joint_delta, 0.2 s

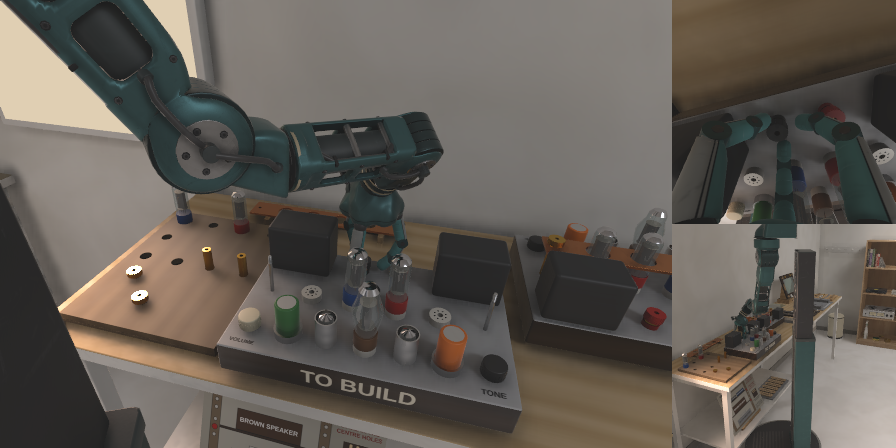R joints 73 23 64 40 -89 86, 273 -380 87, 0 0 -100, -94 -33 0, 33, tips 0 -26 153, 21 12 153, -20 12 153. Torso joints 835. Base. Camera -251 -203 497, 83 -19 -52, -21 -98 2

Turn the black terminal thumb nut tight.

R489492516499504513497t500505499i499500500m500501500 B500500500
